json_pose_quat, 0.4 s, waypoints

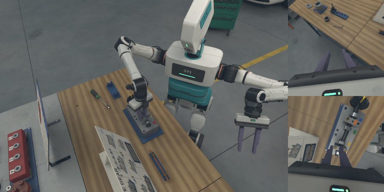R 485 -150 140, 1 0 -100, -92 39 0, 26. L 485 399 192, 54 19 -82, 21 -97 -10, 50. Base. Camera 1046 186 1025, -59 -33 -73, -44 90 -5
{"right": {"position": [0.485, -0.150, 0.140], "rotation": [0.002, -0.553, 0.833, -0.001], "gripper": 0.026}, "left": {"position": [0.485, 0.399, 0.192], "rotation": [0.076, -0.951, -0.085, -0.289], "gripper": 0.050}, "base": [0.000, 0.000, 0.000]}

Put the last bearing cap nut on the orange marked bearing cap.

{"right": {"position": [0.489, -0.203, 0.171], "rotation": [0.008, -0.608, 0.793, -0.021], "gripper": 0.041}}
